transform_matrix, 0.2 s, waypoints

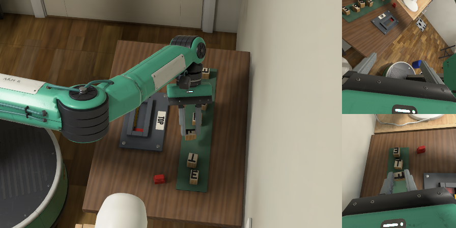R 669 -392 81, -12 -67 -73, -98 19 -1, 27. L 524 56 241, -18 -75 -63, -92 -9 38, 110. Base. Camera 425 -1118 1340, 14 52 -84, 97 -25 1
right matrix: -0.140 -0.983 -0.122 0.669 -0.715 0.186 -0.674 -0.392 0.685 -0.007 -0.728 0.081; gripper: 0.027
left matrix: 0.343 -0.921 -0.184 0.524 -0.652 -0.092 -0.753 0.056 0.676 0.379 -0.632 0.241; gripper: 0.110
base: 0.000 0.000 0.000

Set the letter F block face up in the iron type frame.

right matrix: -0.020 -1.000 -0.010 0.662 -0.728 0.021 -0.685 -0.384 0.685 -0.006 -0.728 0.082; gripper: 0.000
left matrix: 0.343 -0.921 -0.184 0.523 -0.652 -0.093 -0.752 0.056 0.676 0.378 -0.633 0.241
